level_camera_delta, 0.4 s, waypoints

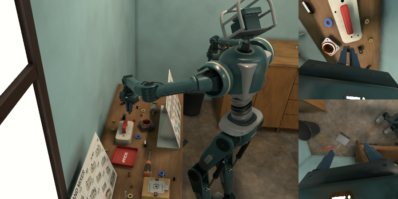R 496 1145 2138, 1 100 -1, 19 -1 -98, 92. L -100 1141 1551, 0 100 1, -83 0 56, 10. Base. Camera 1275, 1 56 83, 100 -2 0

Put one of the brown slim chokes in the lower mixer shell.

R500500500 L500500500500501500490 B518480500
